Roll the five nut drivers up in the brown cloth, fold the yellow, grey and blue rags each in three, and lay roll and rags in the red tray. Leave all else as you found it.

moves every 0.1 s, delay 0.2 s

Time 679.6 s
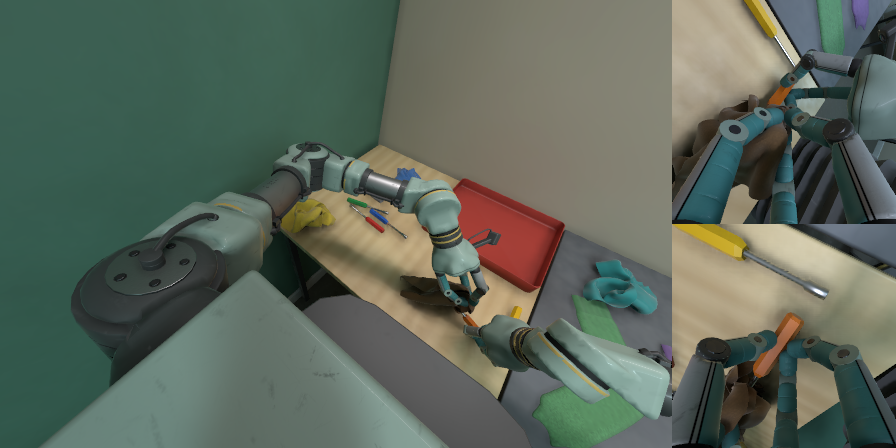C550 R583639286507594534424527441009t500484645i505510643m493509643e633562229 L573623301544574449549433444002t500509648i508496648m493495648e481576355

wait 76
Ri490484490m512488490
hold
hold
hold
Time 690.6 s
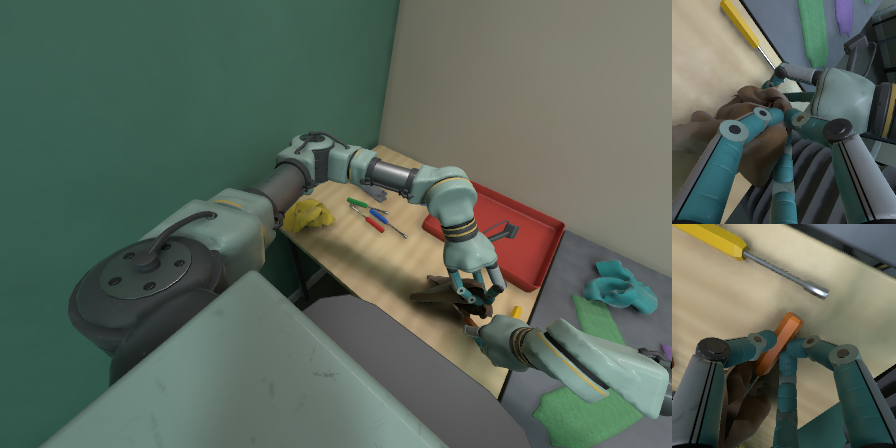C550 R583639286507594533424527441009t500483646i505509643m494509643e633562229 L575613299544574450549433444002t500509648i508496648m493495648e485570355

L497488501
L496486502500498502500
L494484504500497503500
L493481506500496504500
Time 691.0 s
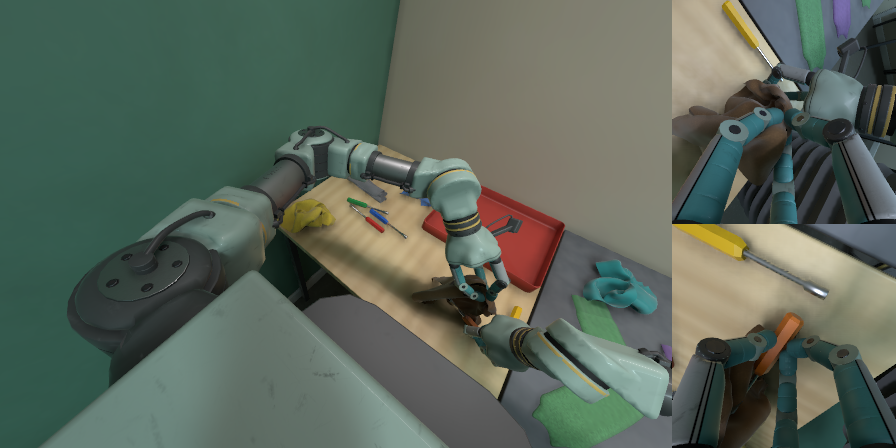C550 R583639286507594533424527441009t500483646i505509643m494509644e633562229 L575609299543575450551434445002t500509648i508496648m493495648e485567356

L492480507500496504500
L492481508500496505500
L492481508501496505500
L491482508501495505500
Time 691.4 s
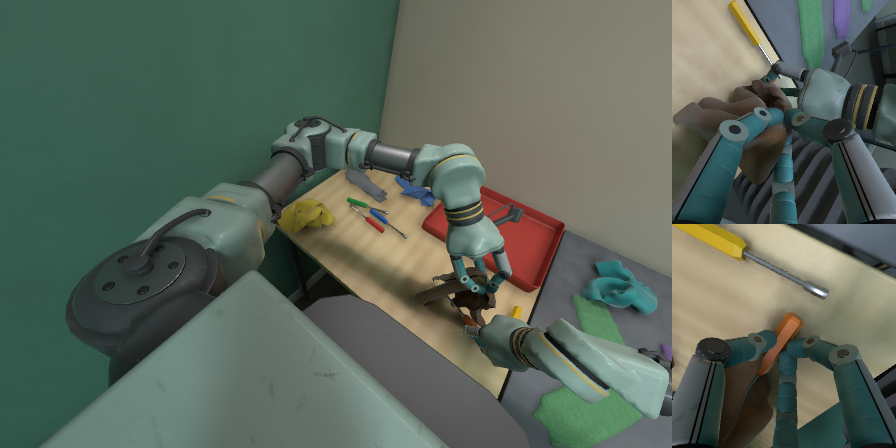C550 R583639286507594533424527441009t500483646i505509643m494509644e633562229 L573603301542577452556436447002t500509648i508496648m493495648e483563357

L491482509501495505500
L490483510500494505500
L489483510500494506500
L488483512501493506500
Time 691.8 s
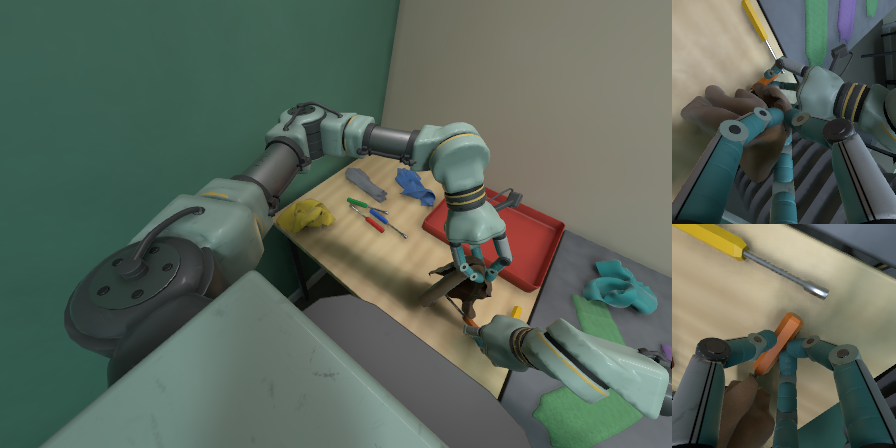C550 R583639286507594533424527441009t500483646i505509643m494509644e633562229 L570597304540580455563440450002t500509648i508496648m493495648e481557358

L486482513502492507500
L483482517502489508500
L480481520502487510500
Ri489486490m511487490 L478482523503485511500
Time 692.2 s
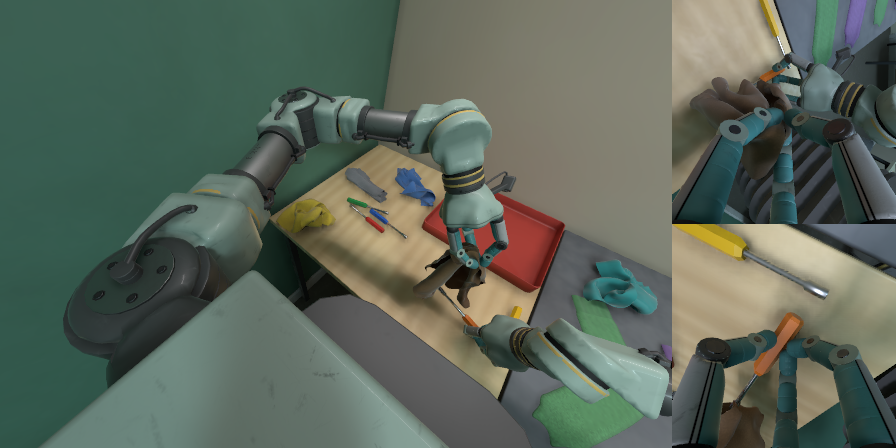C550 R583639286507594533424527441009t500483646i505509643m494509644e633562229 L566591309538583459571446455002t500509648i508496648m493495648e479551359

L478482524503485511500
L478483524503485511500
L478483524503485511500
L478483524503484511500
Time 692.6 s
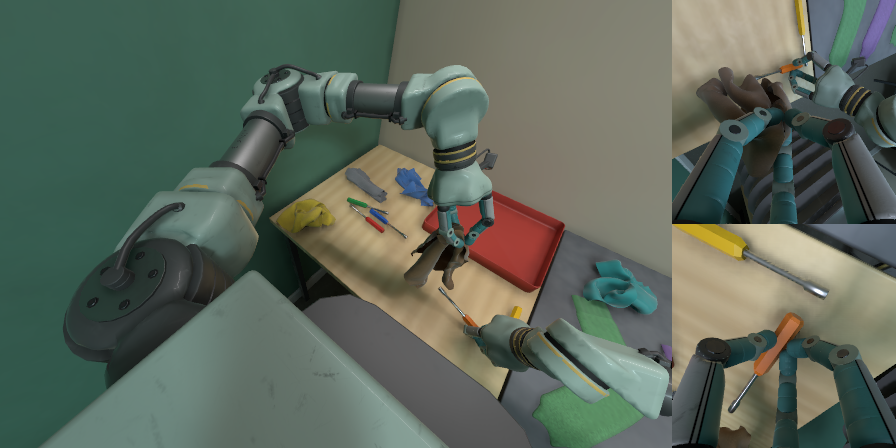C550 R583639286507594533424527441009t500483646i505509643m493509644e633562229 L558585317533589467584457468002t500509648i508496648m493495648e473542359

L478483523503484511500
L479484522503485510500
L481485520503487509500
L485488517503490507500
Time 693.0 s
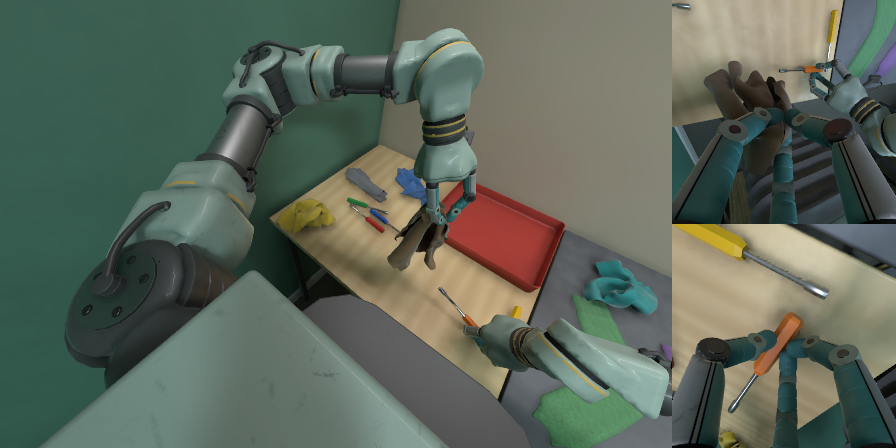C550 R583639286507594533424527441009t500483646i505509643m493509644e633562229 L550580326526593476594469484001t500509648i508496648m493495648e467535359

L489491511502493506500
L494494505501496503500
hold
hold
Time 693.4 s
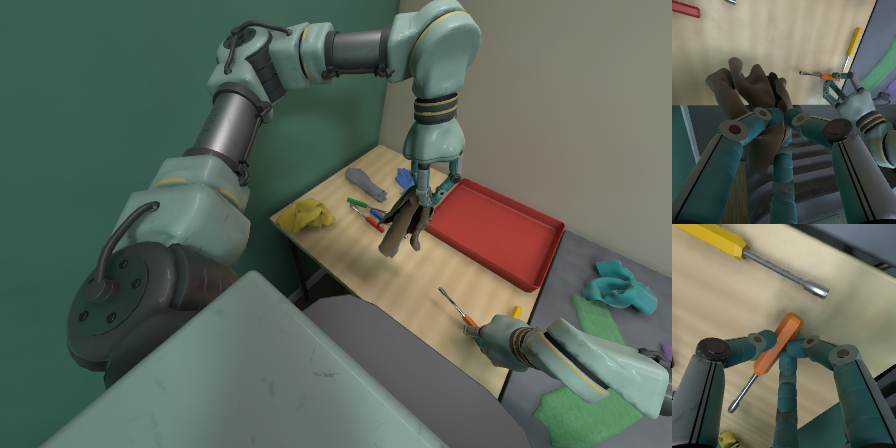C550 R583639286507594533424527441009t500483646i505509643m493509644e633562229 L544576333520596482598479497001t500509648i508496648m493495648e464529358

L500499499
hold
hold
hold
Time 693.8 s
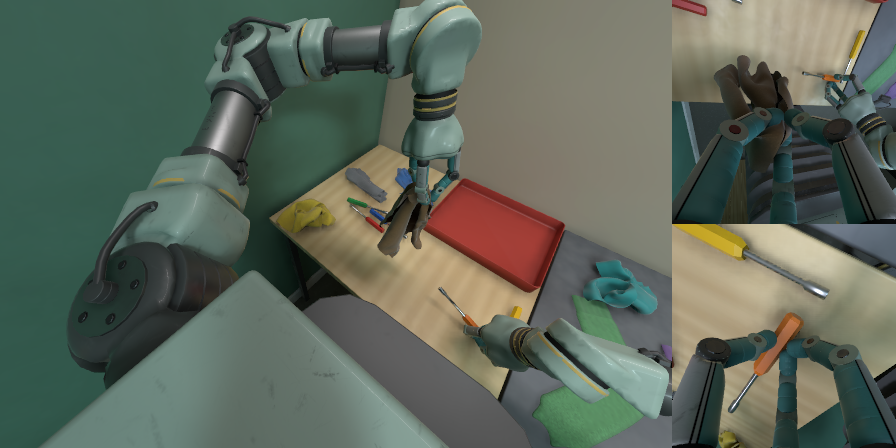C550 R583639286507594533424527441009t500483646i505509643m493509644e633562229 L544575334519596482598480499001t500509648i508496648m493495648e464529358

hold
hold
hold
hold
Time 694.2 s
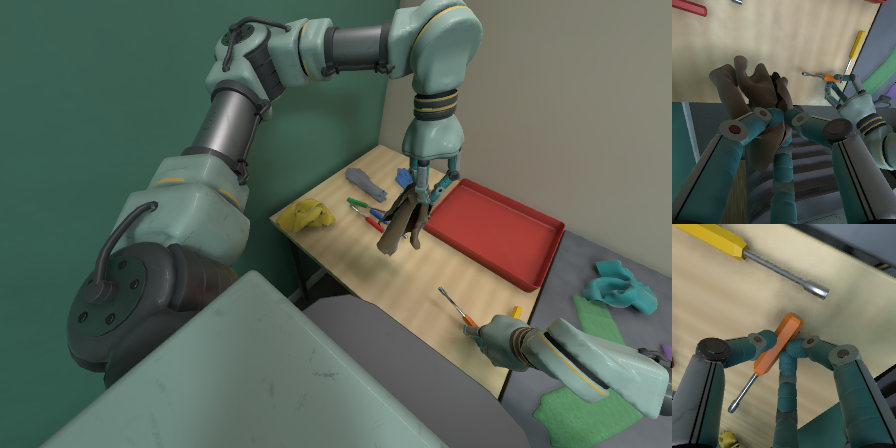C550 R583639286507594533424527441009t500483646i505509643m493509644e633562229 L544575334519596482598480498001t500509648i508496648m493495648e464529358

hold
hold
hold
hold
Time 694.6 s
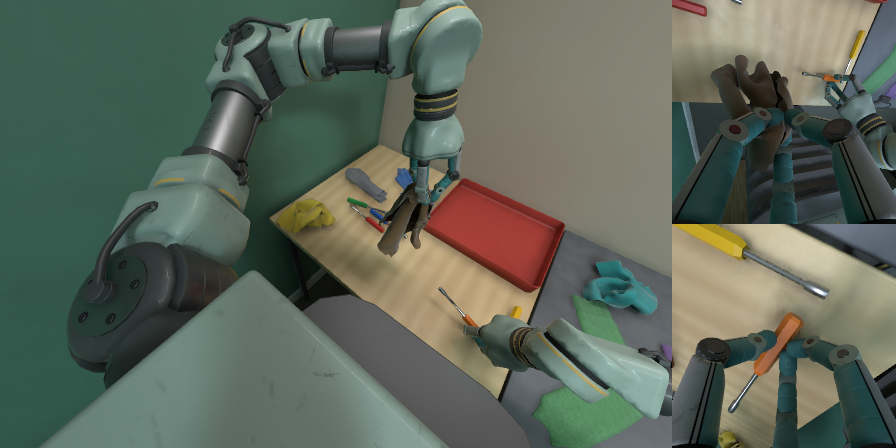C550 R583639286507594533424527441009t500483646i505509643m493509644e633562229 L544575334519596482598480498001t500509648i508496648m493495648e464529358

hold
hold
Rt500516493m511486490
hold
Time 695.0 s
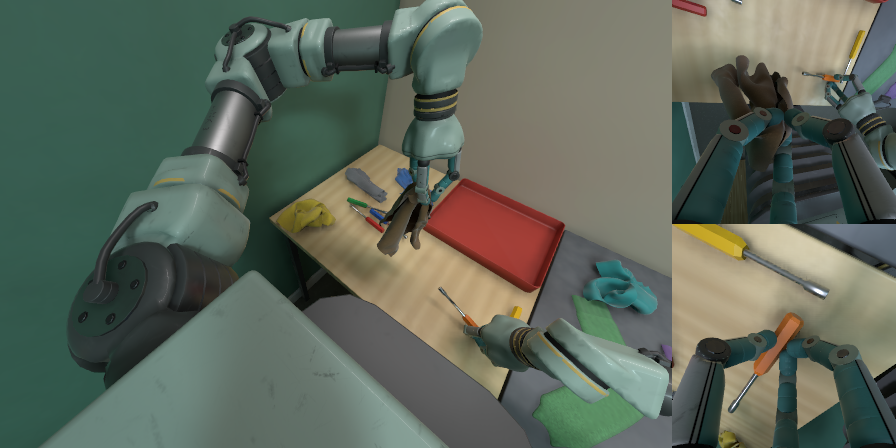C550 R583639286507594533424527441009t500483646i505509643m493509644e633562229 L544575334519596482598480498001t500509648i508496648m493495648e464529358

R499499499500501499500
R499498498498503499500
R498498498497507498500
R497497498495512498500
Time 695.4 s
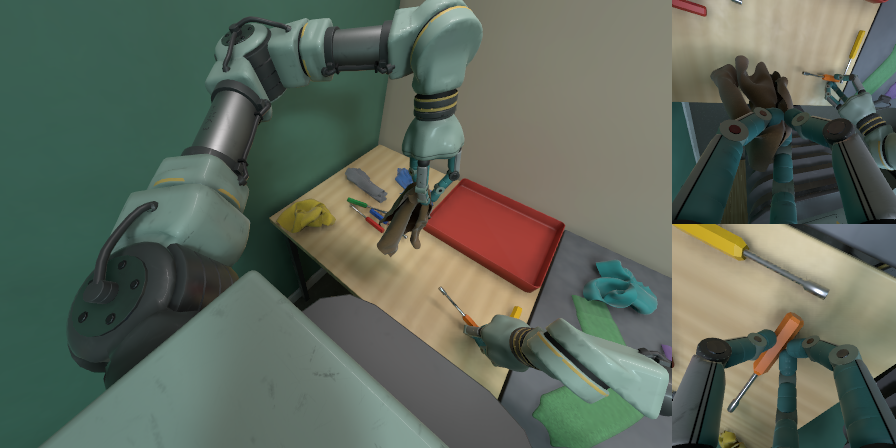C550 R583639286508594533424527441009t500483646i505509643m493509644e633562229 L544575334519596482598480498001t500509648i508496648m493495648e464529358

R496497498493516497500
R496497497492519497500
R497497497492519497500
R496497497492519497500
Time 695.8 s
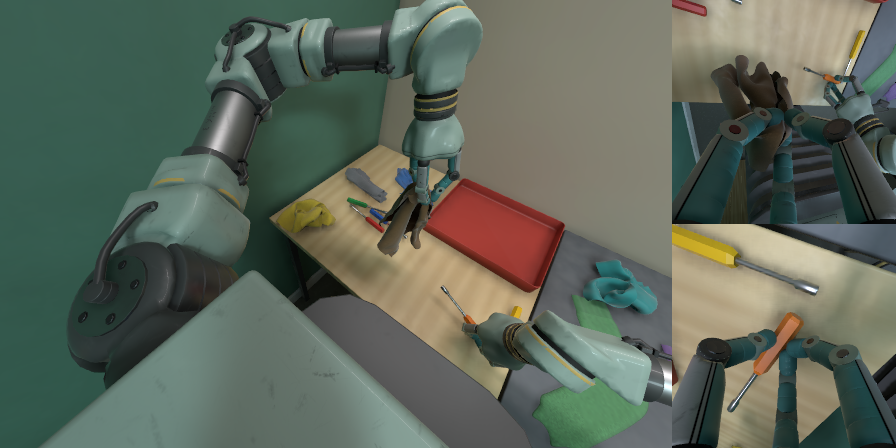C550 R582639286514595527418526450009t500483646i505509643m493509644e631561235 L544575334519596482598480498001t500509648i508496648m493495648e464529358

R497497497492519496500
R496497497492519496500
R497497497492519497500
R497497496493519498500
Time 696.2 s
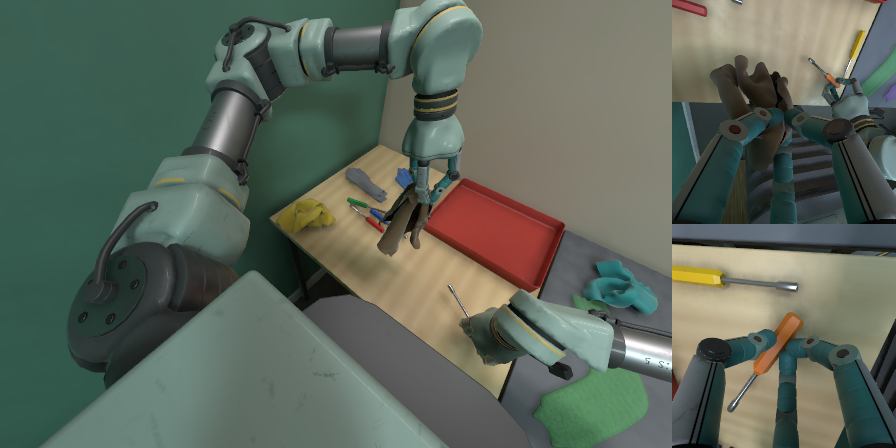C550 R582638284523597513409526468009t500483646i505509643m493509644e627561244 L544575334519596482598480498001t500509648i508496648m493495648e464529358

R497498495495520498500
R497499493497521498500
R498500492499521499500
R498500492500521500500
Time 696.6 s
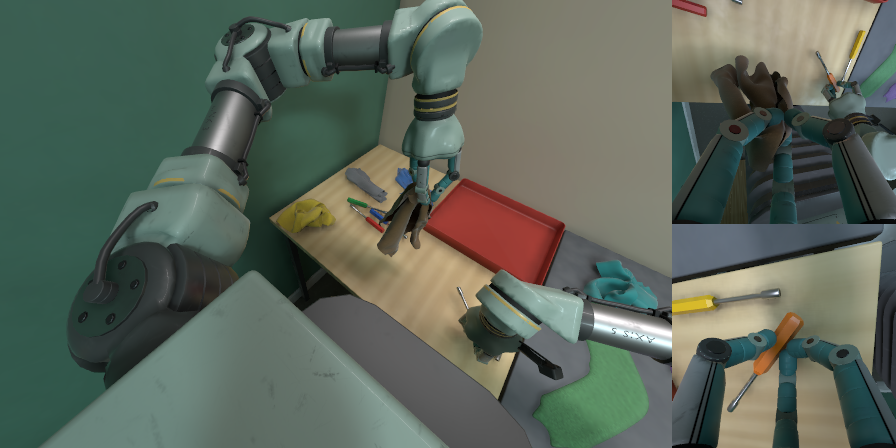C550 R581638283527596498404527488009t500483646i505509643m493508644e623562250 L544575333519596482598480498001t500509648i508496648m493495648e464529358

R498501491500521500500
R498501491500521500500
R498500491500520500500t500517491i490487491m510485490
R498500491500520500500
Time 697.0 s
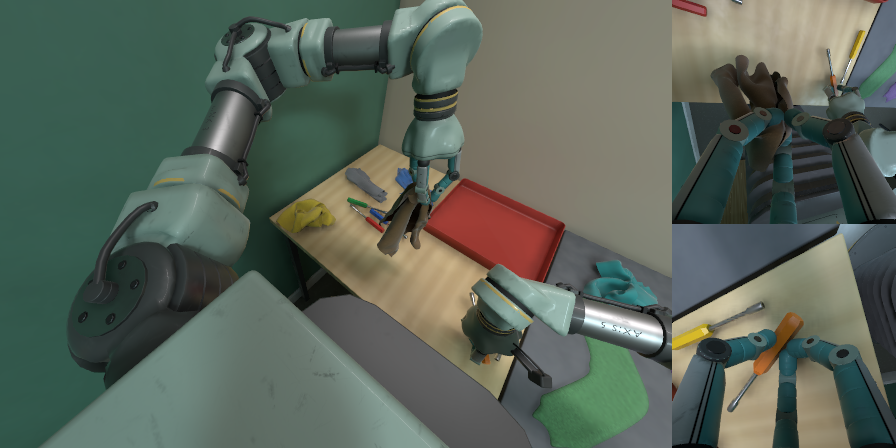C550 R580638280526596490405528514009t500483646i505509643m493508644e622565250 L544575333520596482598480498001t500509648i508496648m493495648e464529358

R498500491500521500500
R498501491500521500500e502509493
R498501491501521500500e502507493
R498501492501518500500e502509492
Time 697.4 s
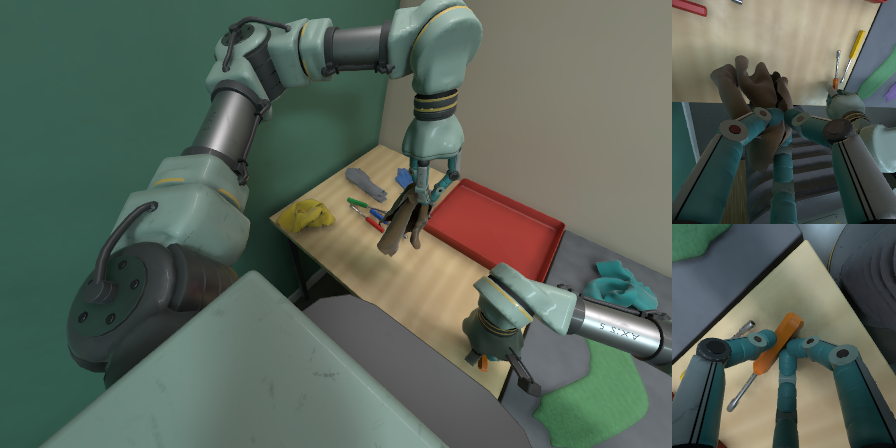C550 R579639277523596483411528537009t500483646i505509643m493509644e623569248 L544575333520596482598480498001t500509648i508496648m493495648e464529358

R498502493500516500500e501510493
R499505495500511500500
R499507497500507500500
R499509498
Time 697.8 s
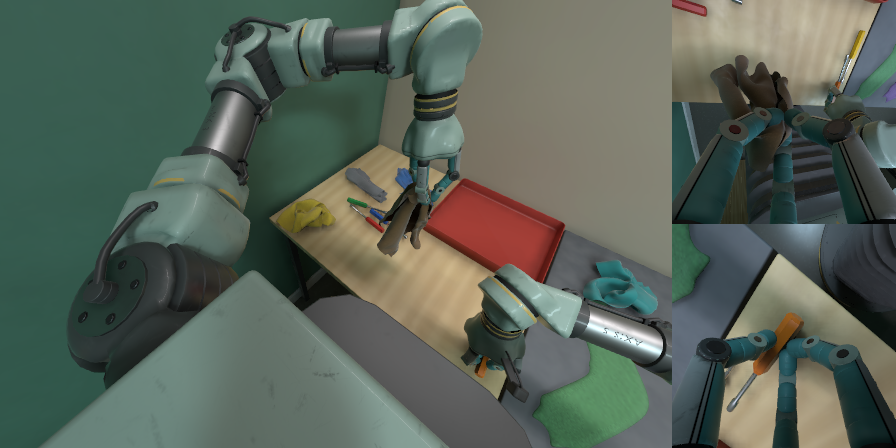C550 R579640274518596479423527557009t500483646i505509643m493509644e624572246 L544575333520596482598480498001t500509648i508496648m493495648e464529358

R500508499
hold
hold
hold
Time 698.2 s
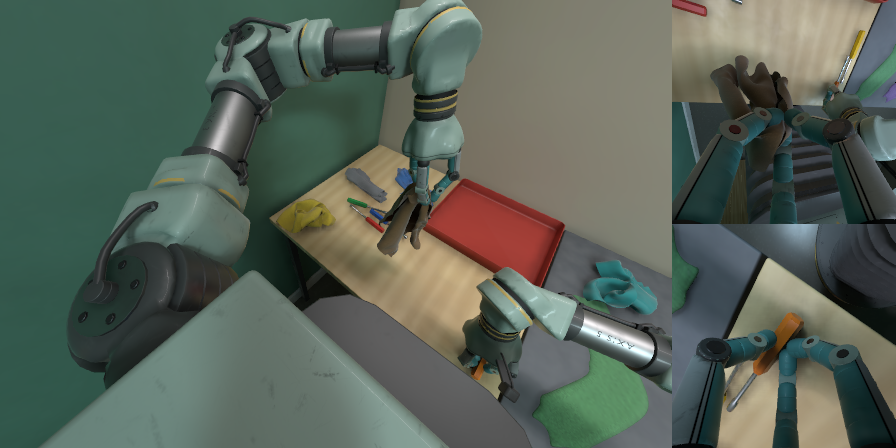C550 R579643274517596477427527562009t500483646i505509643m493509644e623575245 L544575334519596482598480498001t500509648i508496648m493495648e464529358

Rt500516492i489489491m511487490
Rt500508497i495494497m505493496
Rt500499500i501500500m499500500
Rt500498500i502501500m499501500
Rt500497500i503501500m498501500
Rt500496500i503502500m497502500
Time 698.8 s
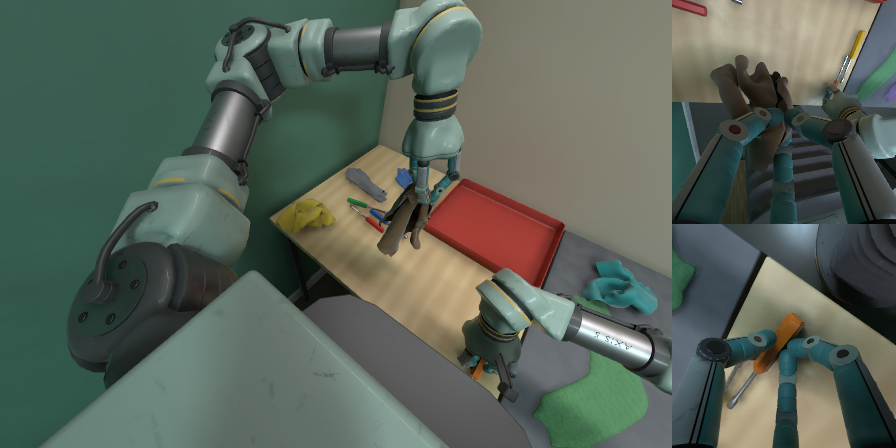C550 R579643274517596477426527562010t500483646i505510644m493509644e623575244 L544575334519596482598480498001t500509648i508496648m493495648e464529358

Rt500494500i509503501m492503501
Rt500496500i511502502m490503502
Rt500497500i511501502m491502502
Rm494501502
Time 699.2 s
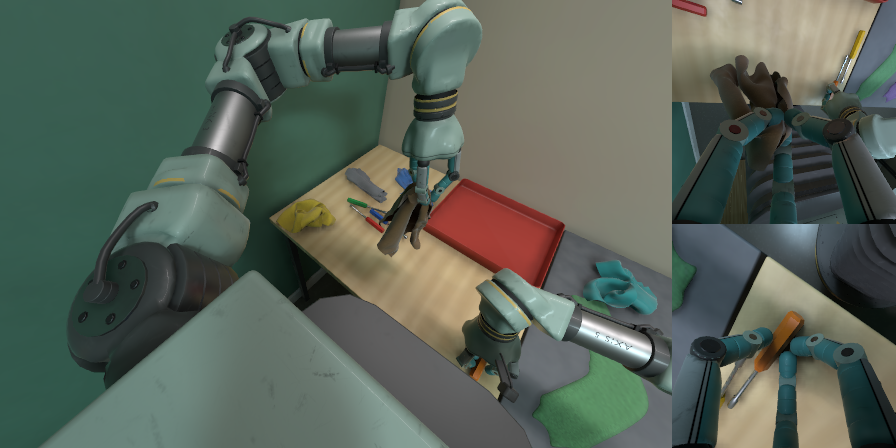C550 R579643274517596477426527562019t500478646i509512644m489511644e623575244 L544575334519596482598480498001t500509648i508496648m493495648e464529358

Ri504500501m496500501
Ri503500501
hold
Rm499500500
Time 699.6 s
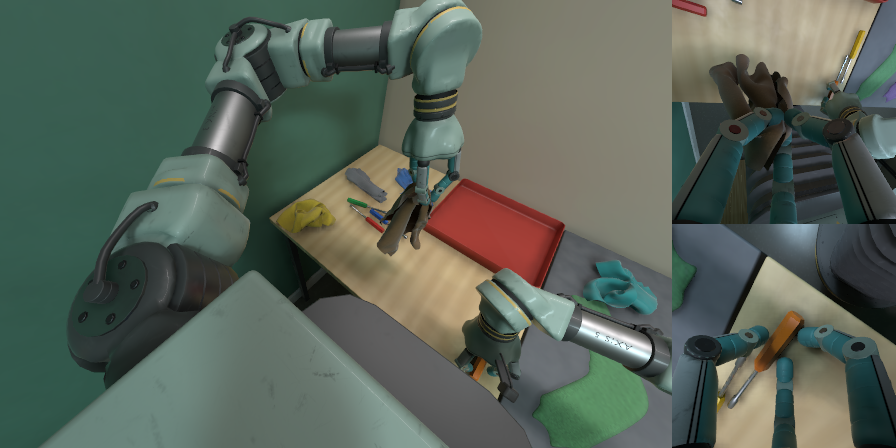C550 R579643274517596477426527562032t500475646i520512646m479512647e623575244 L544575334519596482598480498001t500509648i508496648m493495648e464529358

hold
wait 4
R499495499t500495500i505503500m495503500
R499490499t500489500i510506500m490506500
R499484499m491505500
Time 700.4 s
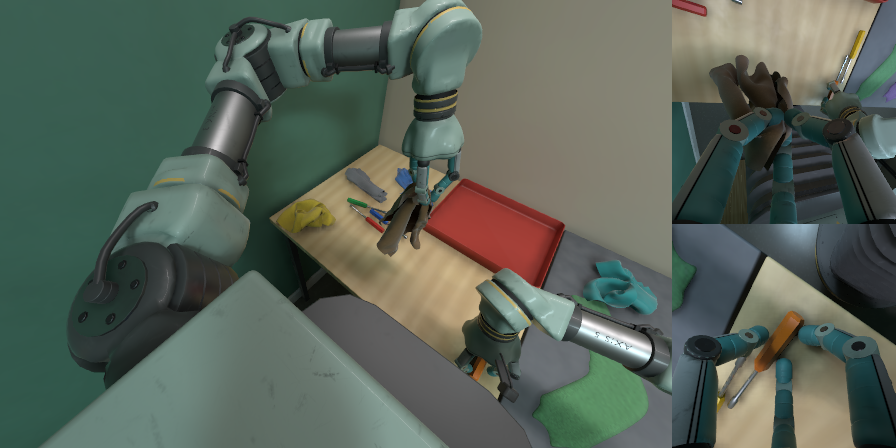C550 R579643274517596477426527562034t500475646i522512647m478512647e623575244 L544575334519596482598480498001t500509648i508496648m493495648e464529358

R499482500
R499480501501499500500
R498480501501498500500
R498480502503496500500
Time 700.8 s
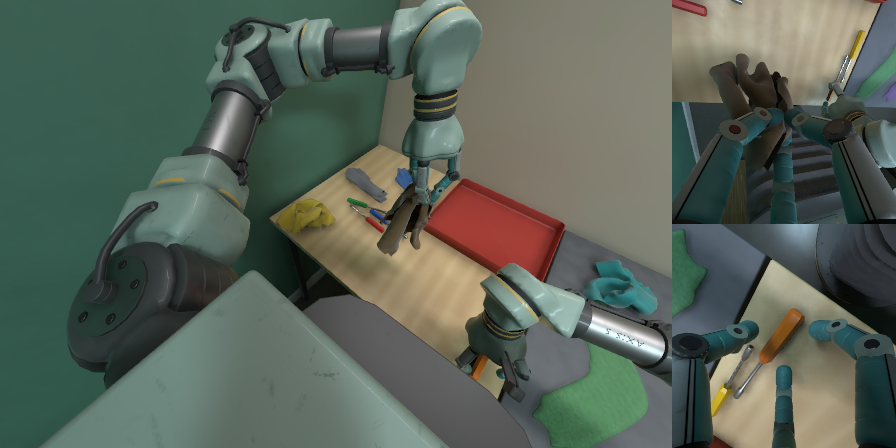C550 R579638274517596478427527562055t500464646i531518647m469518647e624573245 L544575333519596482598480498001t500509648i508496648m493495648e464529358

R498482504505494501500
R498484505508490502500
R498485507510487503500
R498487508512484503500
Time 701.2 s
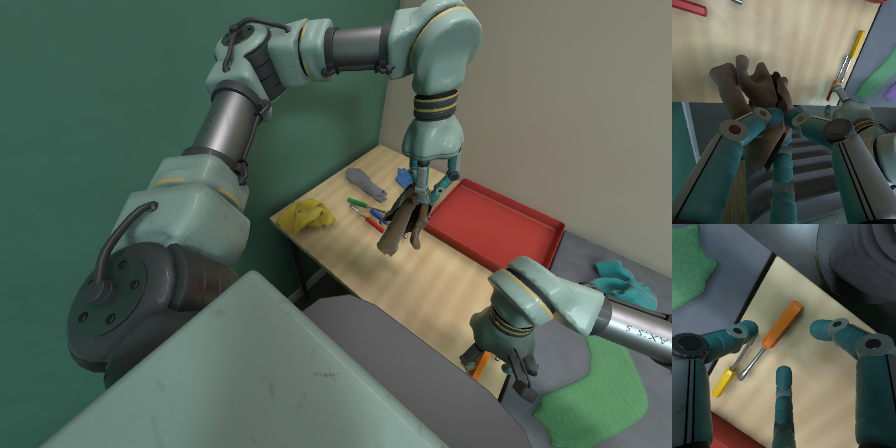C550 R578632275517597483423524559056t500464646i531518647m469518647e625568246 L544575334519596482598480498001t500509648i508496648m493495648e464529358

R498488509512484503500
R498488509512484503500
R497488509512484503500
R498488509513484503500
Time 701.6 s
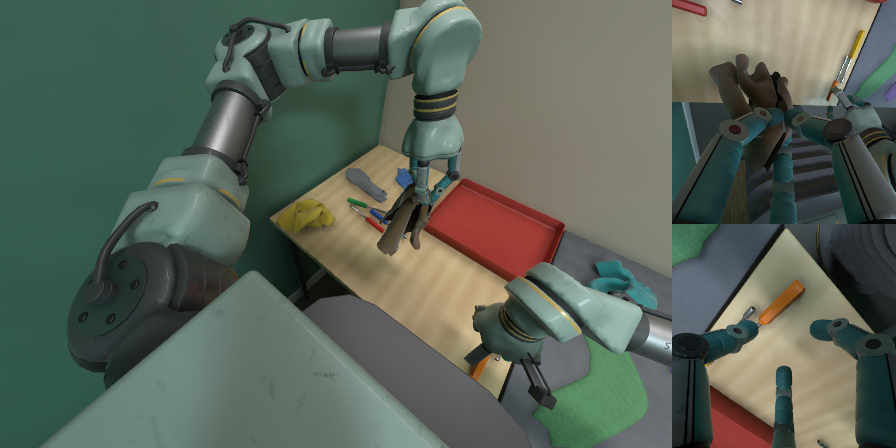C550 R577628279515599499412513546056t500464646i531518647m469518647e627565242 L544575333519596482598480498001t500509648i508496648m493495648e464529358

R498488508513484503500
R498488508513484503500
R498488509512484503500
R498489510512484504500
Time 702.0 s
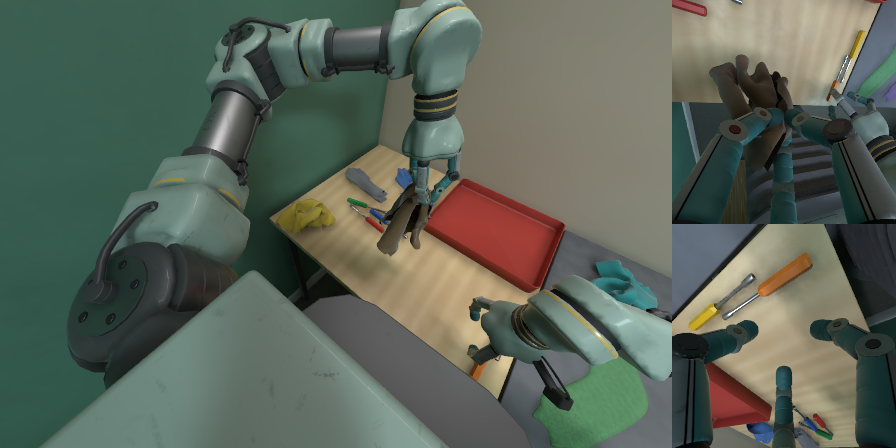C550 R576624283509598517404504528056t500464646i531518647m469518647e630564237 L544575334520596482598480498001t500509648i508496648m493495648e464529358

R498490510511484505500
R498490511511483505500
R498491511511483506500
R498491512511483506500
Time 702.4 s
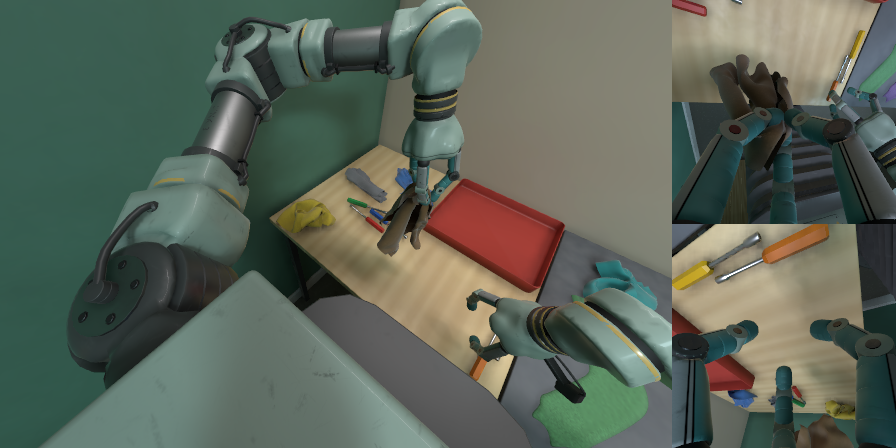C550 R575620287499595532400496508056t500464646i531518647m469518647e632565229 L544575334519596482598480498001t500509648i508496648m493495648e464529358

R498491512510483507500
R498491513510483506500
R498492513509483507500
R498492512510483506500
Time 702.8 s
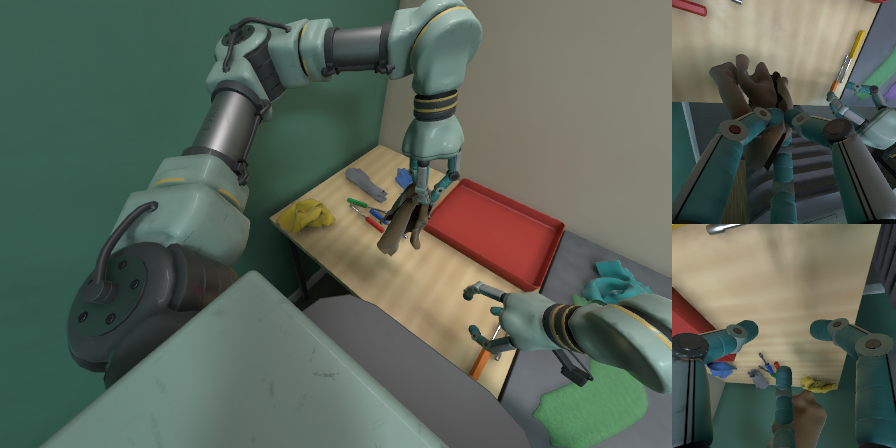C550 R574617292483589542402488486056t500464646i531518647m469518647e634568220 L544575334519596482598480498001t500509648i508496648m493495648e464529358

R498491512510483507500
R498491512510483506500
R498491513510484507500
R498492513510485506500
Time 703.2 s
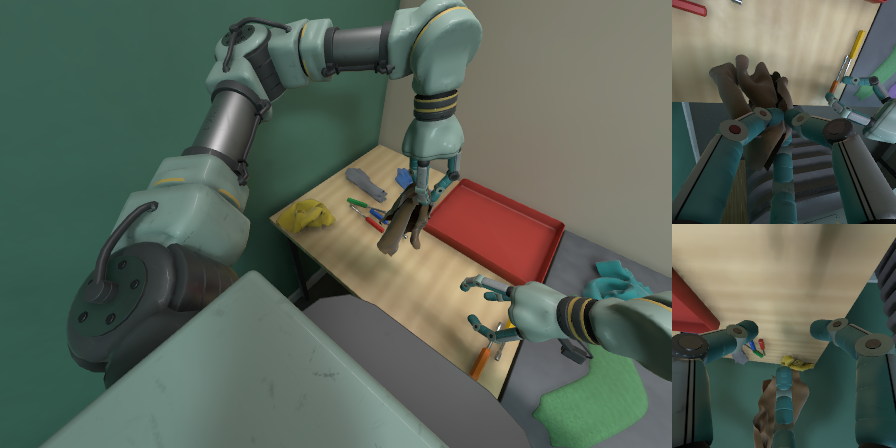C550 R573614297467582547408483464056t500464646i531518647m469518647e635570215 L544575334519596482598480498001t500509648i508496648m493495648e464529358

R499492512509486506500
R499493509507489504500
R499495505505492503500
R498497502
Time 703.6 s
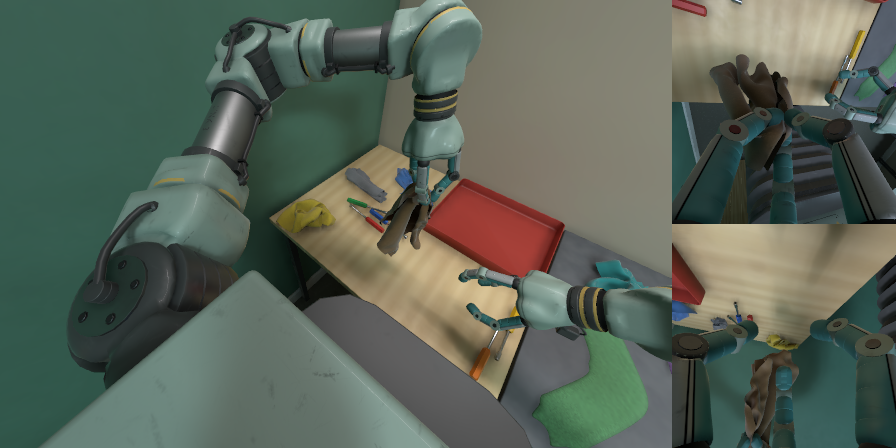C550 R572611302452573548418482445056t500464646i531518647m469518647e634572213 L544575334519596482598480498001t500509648i508496648m493495648e464529358

hold
hold
hold
hold
hold
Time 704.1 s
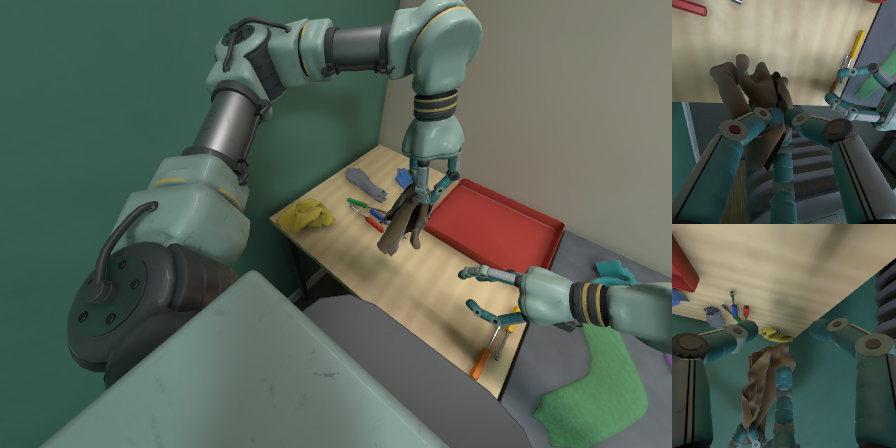C550 R572610303448571547422482441056t500464646i531518647m469518647e634573213 L544575334519596482598480498001t500509648i508496648m493495648e464529358

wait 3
R497499502502498499500t500501500i497498499m503499499
R494498505505496499500t500507498i490494497m510494497
R490498509510493497500t500502499i497498499m503498499
R488497512513492496500t500508498i490494497m510494497
R486497514516490496500t500499502i503502502m496502502
R486496515517489496500m496502502
